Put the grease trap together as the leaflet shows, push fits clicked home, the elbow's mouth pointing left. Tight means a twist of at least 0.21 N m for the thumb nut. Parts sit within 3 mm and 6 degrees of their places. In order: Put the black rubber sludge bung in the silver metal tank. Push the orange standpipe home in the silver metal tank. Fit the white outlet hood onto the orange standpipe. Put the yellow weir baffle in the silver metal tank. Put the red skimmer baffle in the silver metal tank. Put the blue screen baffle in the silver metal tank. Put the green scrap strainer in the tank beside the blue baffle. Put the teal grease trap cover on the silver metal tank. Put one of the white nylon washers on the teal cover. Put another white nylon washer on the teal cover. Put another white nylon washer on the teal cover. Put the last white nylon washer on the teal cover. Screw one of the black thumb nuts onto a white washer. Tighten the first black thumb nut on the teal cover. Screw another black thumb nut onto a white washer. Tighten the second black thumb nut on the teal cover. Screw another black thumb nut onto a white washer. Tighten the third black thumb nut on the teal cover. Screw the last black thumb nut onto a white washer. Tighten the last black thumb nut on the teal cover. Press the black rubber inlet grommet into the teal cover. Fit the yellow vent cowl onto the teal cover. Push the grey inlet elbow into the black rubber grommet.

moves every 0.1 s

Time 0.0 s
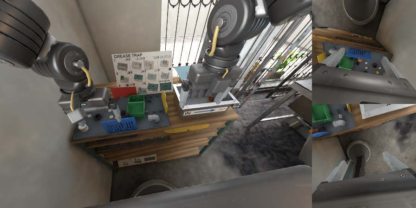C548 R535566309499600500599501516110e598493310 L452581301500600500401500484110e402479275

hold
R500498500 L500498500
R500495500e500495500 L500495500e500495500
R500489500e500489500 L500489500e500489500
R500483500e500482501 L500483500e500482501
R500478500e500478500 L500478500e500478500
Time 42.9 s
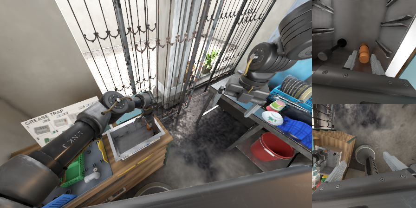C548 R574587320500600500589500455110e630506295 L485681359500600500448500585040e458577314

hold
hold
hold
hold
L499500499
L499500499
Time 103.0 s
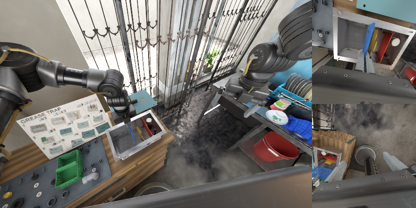C548 R574588320500600500589500455110e629506295 L460636329500600500586500552003e408538314

L500513500
L500512500
L500510500
L500506500
hold
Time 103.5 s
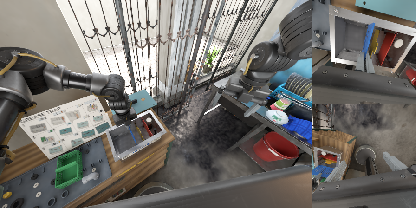C548 R574587320500600500589500455110e629506295 L460641329500600500586500552003e408541315

hold
L500500499
hold
L500504500
L500512500
L500523500
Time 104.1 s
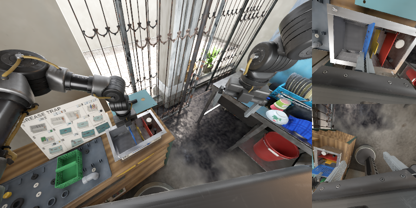C548 R574587320500600500589500455110e629506295 L460644329500600500586500552003e409543315

L500533500
L500538500
L500540500
L500536500
L499531499
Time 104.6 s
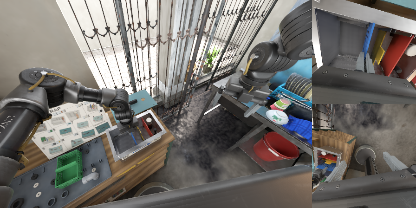C548 R574587320500600500589500455110e629506295 L460661329500600499586500552003e411556316

L500523499
L500515500e503508500
L500509500
hold
hold
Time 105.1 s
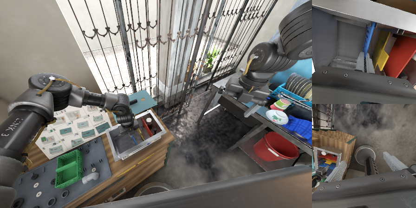C548 R574587320500600500589500455110e629506295 L460667329500600500586500552003e412561317

hold
L500501500500500500513
L500500500
hold
hold
hold
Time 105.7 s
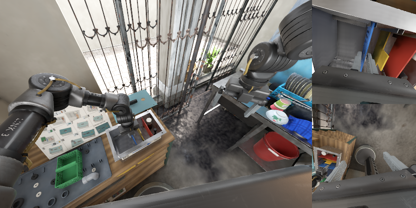C548 R574587320500600500589500455110e629506295 L460667329500600500586500552016e412561316

L499490499
L498479499500499500509
L489471495500494500500
L478470488500489500500
L461478481500481500500
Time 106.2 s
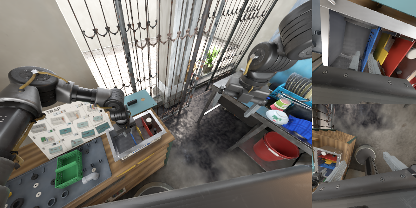C548 R574588320500600500589500455110e629506295 L454656326500600500580500560025e406555315

L450488476500476500500
L443496473499473500500e444496475
L442498472499473500500e444497471
Re500499500 L444501472500473500500e447498467
L444503472500473500500e446502462
